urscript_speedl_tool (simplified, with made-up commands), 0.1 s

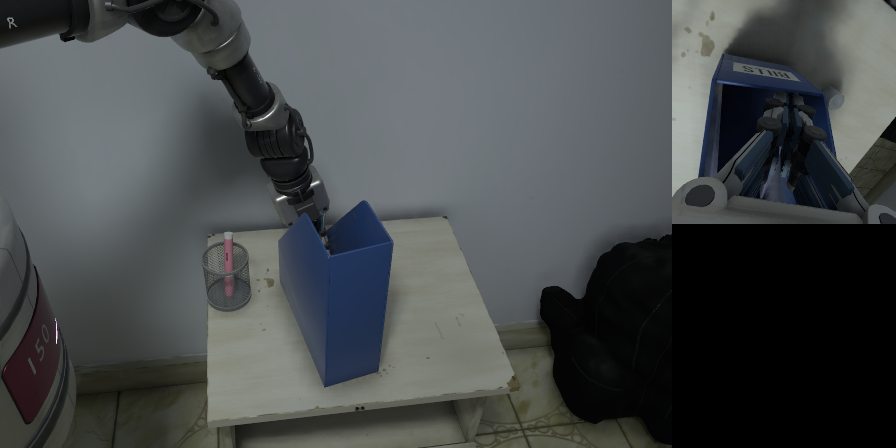R -10 770 833, 26 96 9, 90 -27 34, 2. Camera 872, 2 65 76, 100 -3 0

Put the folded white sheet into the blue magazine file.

speedl(in_tool([0.000, -0.048, 0.011, 0.48, -0.02, 0.00]), a=5)
rq_move(255)
